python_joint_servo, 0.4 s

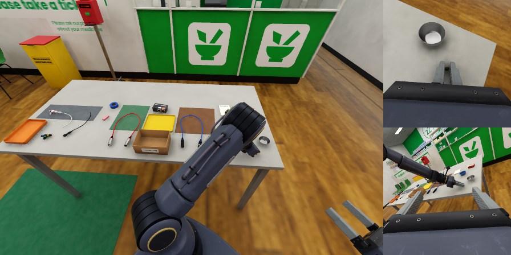R joints 33 30 1 118 76 72 46, 448 -182 214, 47 88 -7, 80 -46 -39, 110. L joints -19 67 -38 87 110 33 56, 659 127 16, 60 -36 -72, -51 -86 1, 11. Torso joints 518. Camera 34 52 733, 52 46 -72, 66 -76 0
right.servo_j([0.582, 0.532, 0.017, 2.064, 1.331, 1.264, 0.802])
right.gripper.move(0.110)
left.servo_j([-0.340, 1.162, -0.661, 1.512, 1.914, 0.570, 0.985])
left.gripper.move(0.011)
torso.move(0.518)

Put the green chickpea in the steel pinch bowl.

left.servo_j([-0.346, 1.147, -0.661, 1.519, 1.896, 0.566, 0.999])
left.gripper.move(0.007)
